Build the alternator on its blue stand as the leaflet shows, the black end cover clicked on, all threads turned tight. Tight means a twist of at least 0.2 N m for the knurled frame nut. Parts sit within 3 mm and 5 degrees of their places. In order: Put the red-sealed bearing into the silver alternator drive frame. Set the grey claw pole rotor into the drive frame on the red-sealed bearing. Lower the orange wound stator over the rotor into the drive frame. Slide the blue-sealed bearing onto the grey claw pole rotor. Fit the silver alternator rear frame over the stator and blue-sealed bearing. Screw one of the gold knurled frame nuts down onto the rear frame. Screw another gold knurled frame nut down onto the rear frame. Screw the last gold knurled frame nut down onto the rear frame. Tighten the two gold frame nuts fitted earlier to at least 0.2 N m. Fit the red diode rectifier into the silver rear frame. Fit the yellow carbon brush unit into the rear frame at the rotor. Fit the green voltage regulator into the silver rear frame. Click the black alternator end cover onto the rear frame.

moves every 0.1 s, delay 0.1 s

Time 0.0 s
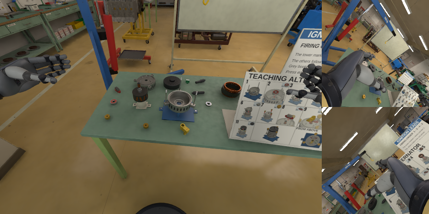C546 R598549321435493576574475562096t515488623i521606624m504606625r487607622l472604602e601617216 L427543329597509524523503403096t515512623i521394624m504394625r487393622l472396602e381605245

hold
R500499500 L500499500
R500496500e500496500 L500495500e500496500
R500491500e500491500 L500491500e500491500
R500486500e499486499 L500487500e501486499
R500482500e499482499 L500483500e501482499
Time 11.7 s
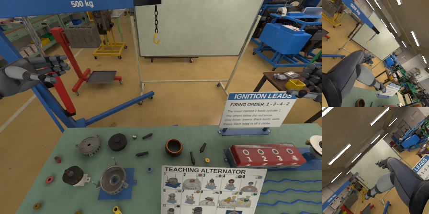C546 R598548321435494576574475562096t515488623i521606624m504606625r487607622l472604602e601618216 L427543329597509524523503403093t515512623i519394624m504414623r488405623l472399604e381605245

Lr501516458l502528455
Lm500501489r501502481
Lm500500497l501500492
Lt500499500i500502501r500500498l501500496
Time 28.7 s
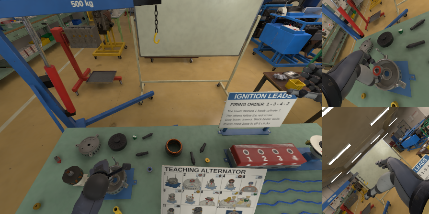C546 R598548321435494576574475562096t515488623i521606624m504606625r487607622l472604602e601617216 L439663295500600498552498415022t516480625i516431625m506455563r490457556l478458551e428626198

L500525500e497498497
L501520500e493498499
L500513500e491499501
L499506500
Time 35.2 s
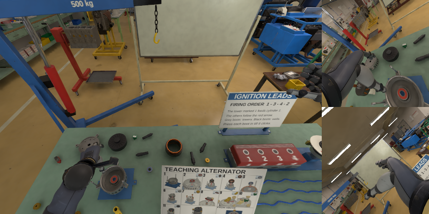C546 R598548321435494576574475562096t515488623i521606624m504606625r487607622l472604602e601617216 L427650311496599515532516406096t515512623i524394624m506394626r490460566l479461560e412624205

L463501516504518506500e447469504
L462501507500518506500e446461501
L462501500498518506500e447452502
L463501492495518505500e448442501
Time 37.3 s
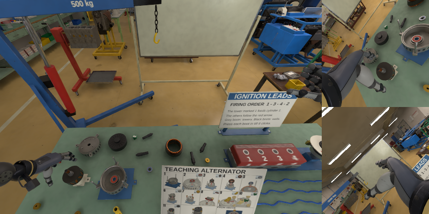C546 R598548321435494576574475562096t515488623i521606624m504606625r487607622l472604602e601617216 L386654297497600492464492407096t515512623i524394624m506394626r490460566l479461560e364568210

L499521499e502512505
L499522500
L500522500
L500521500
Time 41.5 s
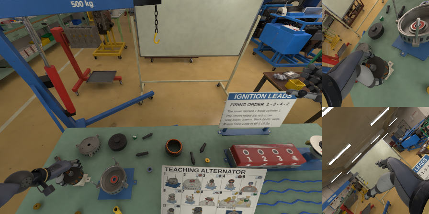C546 R598549321435494576574475562096t515488623i521606624m504606625r487607622l472604602e601618216 L386675297497600491464490407073t516490625i524402626m506402625r490460559l479460554e367581214

L500498500
L500495500
L500492500i498523502m500528497r499499499l500499499
L501489501
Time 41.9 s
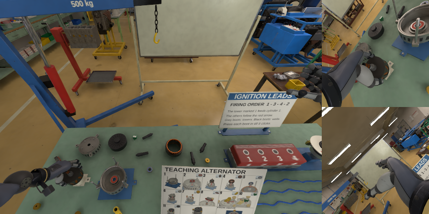C546 R598549321435494576574475562096t515488623i521606624m504606625r487607622l472604602e601617216 L386674296497600491464490407073t515489625i524402626m506402625r490459557l479459552e367580214

L501483501
L501475501r500499499
L501468501t504452485i498525502m500527497
L502458501e496480494
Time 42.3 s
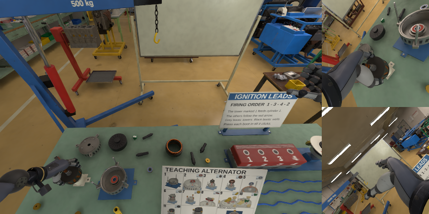C546 R598548321435494576574475562096t515488623i521606624m504606625r487607622l472604602e601617216 L386669296497600491464491407073t515489625i524402626m506401625r490458556l478459551e366576213

L502460501e503496485
L501468501e507508483
L501480500e507511489
Le503504496
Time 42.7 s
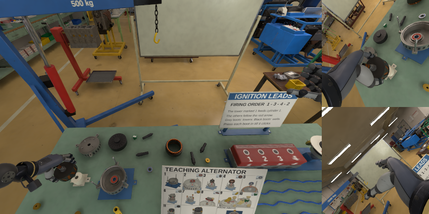C546 R598548321435494576574475562096t515488623i521606624m504606625r487607622l472604602e601617216 L386656297497600491464490407073t515490625i524402626m506402625r490458556l478459551e366573208

L501494500
hold
hold
L508492507501503500500
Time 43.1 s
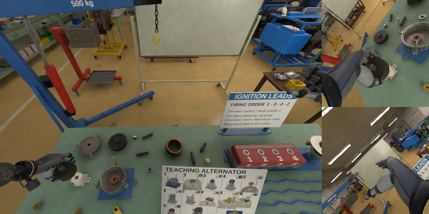C546 R598548321435494576574475562096t515488623i521606624m504606625r487607622l472604602e601617215 L386656296497600491464490407073t515490625i524402626m506402625r490458556l478459551e367574207

L516488517501508500500
L522484526501511499500
L524484528501511499500e489483539
L525484526501512500500e495496533
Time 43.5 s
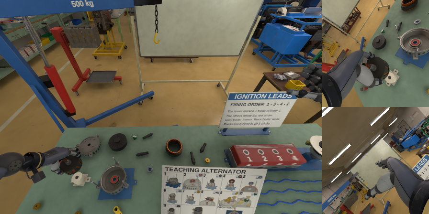C546 R598548321435494576574475562096t515488623i521606624m504606625r487607622l472604602e601617216 L392653304497600491454491412073t515490625i524402626m506402625r490458556l478459551e364570216

L526482524501513500500e502517520
L529480521502514499500
L533477517502517499500
L536475513502519500500
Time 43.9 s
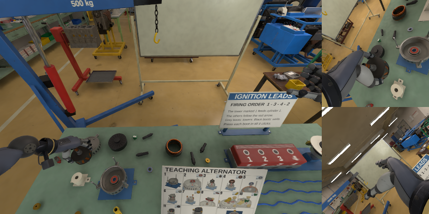C546 R598548321435494576574475562096t515488623i521606624m504606625r487607622l472604602e601617216 L403648313495600493437491423073t515490625i524402626m506402625r490458556l478459551e364575226

L537474507502519500500
L536475499501519500500
L535475490501519500500
L533476483501519500500
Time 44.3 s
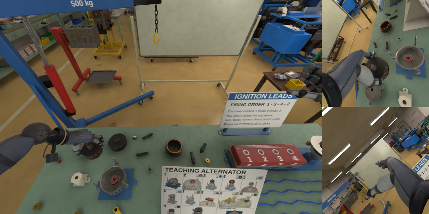C546 R598549321435494576574475562096t515488623i521606624m504606625r487607622l472604602e601617215 L418640315493600495418491444073t515490625i524402626m506402625r490458556l478459551e366583233

L530477476501517500500
L528479471500516500500
L526480468500515500500
L524483467500513500500
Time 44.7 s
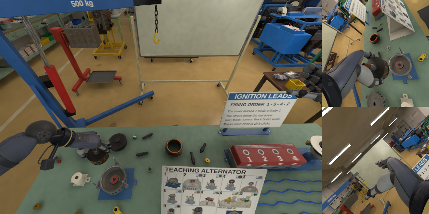C546 R598548321435494576574475562096t515488623i521606624m504606625r487607622l472604602e601617216 L430632305491600498406491466073t515490625i524402626m506402625r490458556l478459551e366582236

L520489469500512500500
L516498474500510500500
L510513485
L504525495
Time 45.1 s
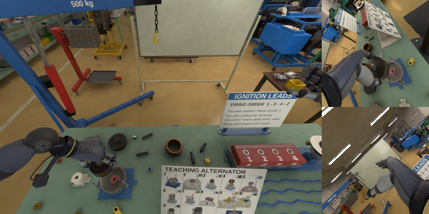C546 R598548321435494576574475562096t515488623i521606624m504606625r487607622l472604602e601617216 L437630295490599500402490481073t515490625i524402626m506402625r490458556l478459551e365579234

L501531500
L501531500
L501529499
L501525498
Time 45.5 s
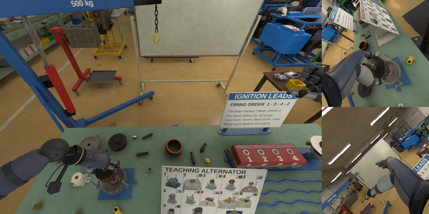C546 R598548321435494576574475562096t515488623i521606624m504606625r487607622l472604602e601617215 L438646293490599499402490482073t516490625i524402626m506402625r490458556l478459551e368586232

L502518499
L502511499
L501502500
hold
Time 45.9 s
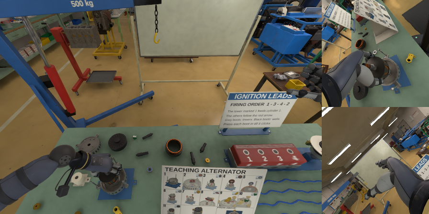C546 R598548321435494576574475562096t515488623i521606624m504606625r487607622l472604602e601617216 L438656293490600499402490482073t516490625i524402626m506402625r490458556l478459551e370591231

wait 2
L501495499
hold
L502495499
L502494499
